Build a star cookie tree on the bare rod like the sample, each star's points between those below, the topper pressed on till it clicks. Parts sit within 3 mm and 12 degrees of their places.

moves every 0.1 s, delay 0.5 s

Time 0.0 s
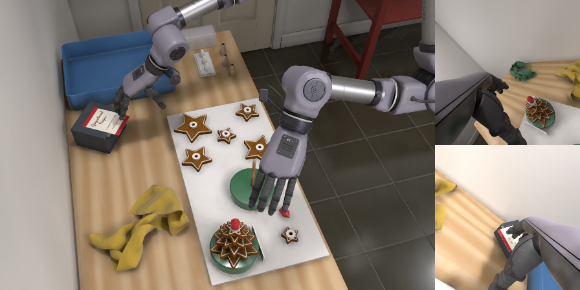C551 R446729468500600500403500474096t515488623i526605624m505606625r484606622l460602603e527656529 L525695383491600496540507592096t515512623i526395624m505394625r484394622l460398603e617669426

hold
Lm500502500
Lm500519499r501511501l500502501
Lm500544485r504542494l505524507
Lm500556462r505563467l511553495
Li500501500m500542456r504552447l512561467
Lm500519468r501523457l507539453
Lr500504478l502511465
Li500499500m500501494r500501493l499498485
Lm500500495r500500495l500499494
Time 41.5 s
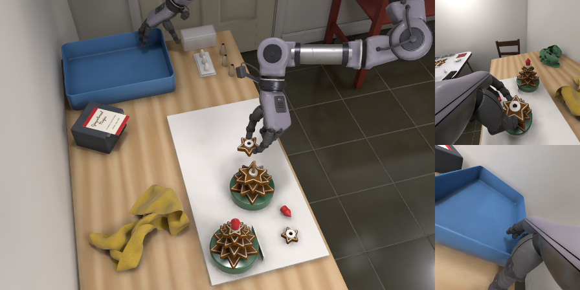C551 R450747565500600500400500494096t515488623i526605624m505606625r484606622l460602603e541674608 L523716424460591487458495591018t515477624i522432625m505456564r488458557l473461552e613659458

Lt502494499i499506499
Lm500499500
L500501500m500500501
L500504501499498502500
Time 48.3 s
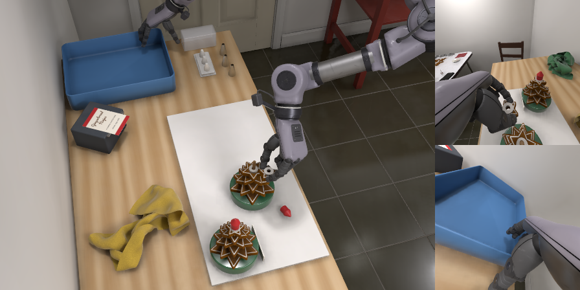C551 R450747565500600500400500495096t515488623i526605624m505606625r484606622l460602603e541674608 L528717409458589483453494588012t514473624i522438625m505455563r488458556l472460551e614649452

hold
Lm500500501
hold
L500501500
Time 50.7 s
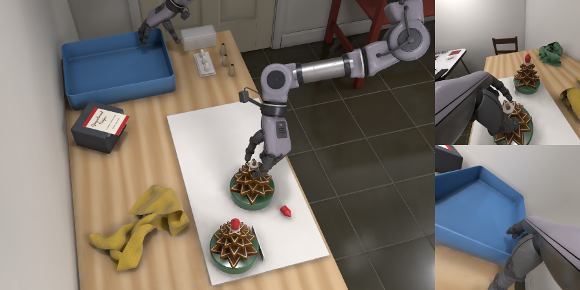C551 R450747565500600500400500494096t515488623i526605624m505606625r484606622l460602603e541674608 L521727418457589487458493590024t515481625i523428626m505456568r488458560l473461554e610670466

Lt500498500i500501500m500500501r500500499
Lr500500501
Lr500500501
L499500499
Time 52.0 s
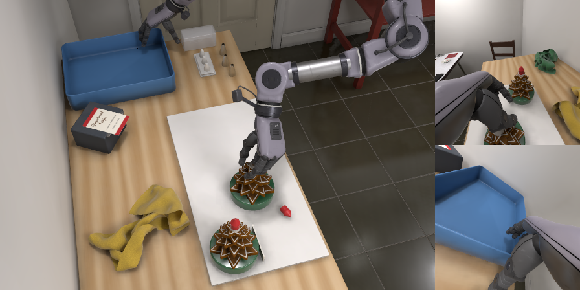C551 R450747565500600500400500494096t515488623i526605624m505606625r484606622l460602603e541674608 L514717408455588487460493591014t515474625i522433626m505456575r489460566l473462559e605664460

L500495496
hold
hold
hold
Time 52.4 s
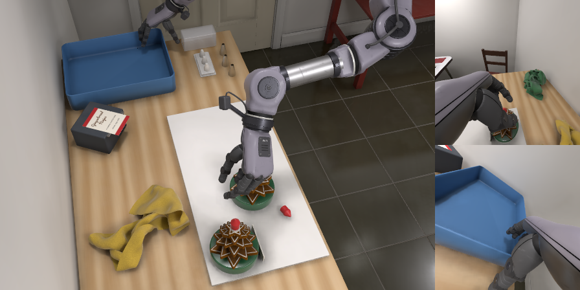C551 R449747565500600500400500494096t515488623i526605624m505606625r484606622l460602603e541674608 L503693379445582485463492592014t515474625i522433626m505456575r489460566l473462559e591652452

hold
L502508503502504498500t500501500i500499500
L505516506504509496500t500503500i500497500
L508522509505512494500
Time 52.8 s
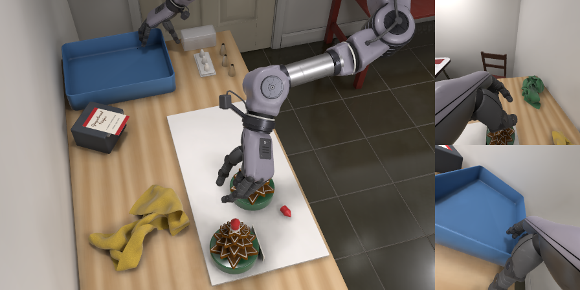C551 R450747565500600500400500494096t515488623i526605624m505606625r484606622l460602603e541674608 L503690376444581484462492592014t515474625i522433626m505456575r489460566l473462559e591651452

L510526511507515493500
L511528512507516493500
L512528512507516493500
L512527513507517494500
L513526513506518495500
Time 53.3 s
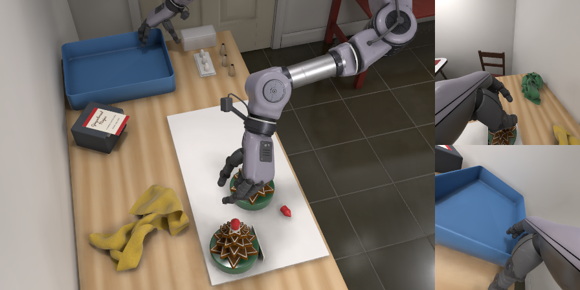C551 R450747565500600500400500494096t515488623i526605624m505606625r484606622l460602603e541674608 L504695378446584492470490595017t515476625i522432626m505456575r489460566l473462559e594650451

L515526513506518496500
L516525514506518497500
L517523514505518498500
L519522514504519499500
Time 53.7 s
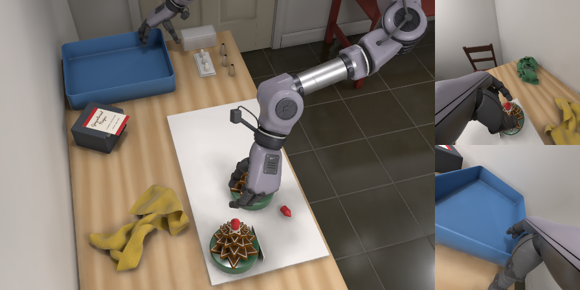C551 R450747565500600500400500494096t515488623i526605624m505606625r484606622l460602603e541674608 L509706384455589510489483598019t515477625i522430626m505456575r489460566l473462559e597649450

L520521513503519500500
L521519512501519501500
L523519511499519503500
L525517509498518504500
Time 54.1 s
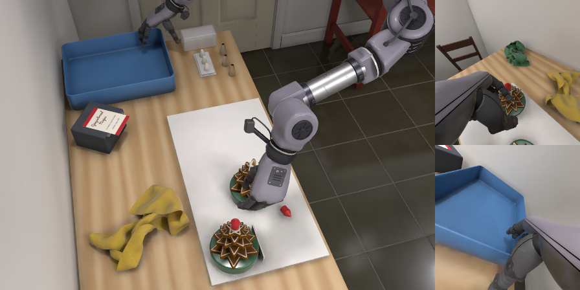C551 R450747565500600500400500494096t515488623i526605624m505606625r484606622l460602603e541674608 L515717391465589529514475596019t515477625i522430626m505456575r489460566l473462559e600647449

L527515505495517505500
L529514501492516505500
L530513497489513504500
L529512494487511504500
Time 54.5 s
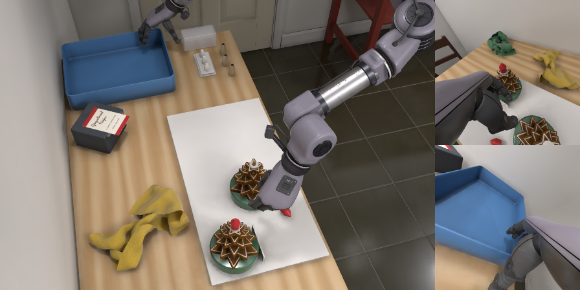C551 R449747565500600500400500494096t515488623i526605624m505606625r484606622l460602603e541674608 L524727397475588541540471587019t515477625i522430626m505456575r489460566l473462559e604644448

L522515494490508502500
L513516496494504501500
L505512499497502501500
L502505499
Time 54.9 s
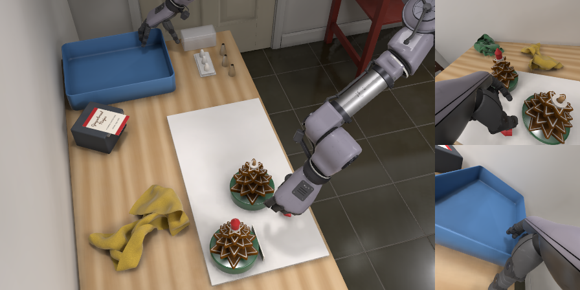C551 R450747565500600500400500494096t515488623i526605624m505606625r484606622l460602603e541674608 L536734399480589540562481576019t515477625i522430626m505456575r489460566l473462559e608640447

hold
hold
L496510506
L493519510500500499500
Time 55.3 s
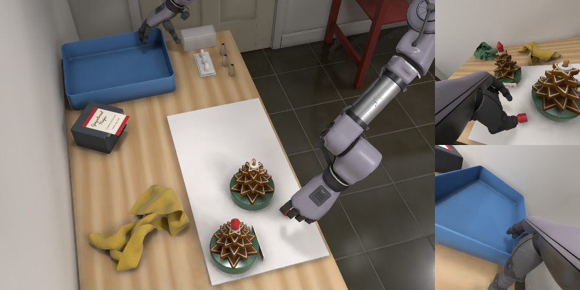C551 R450747565500600500400500494096t515488623i526605624m505606625r484606622l460602603e541674608 L545740397480594529572494570019t515477625i522430626m505456575r489460566l473462559e611641448

L493522511
L496519506t500497500i500503500
L498517503t500493500i499507500
L499515502
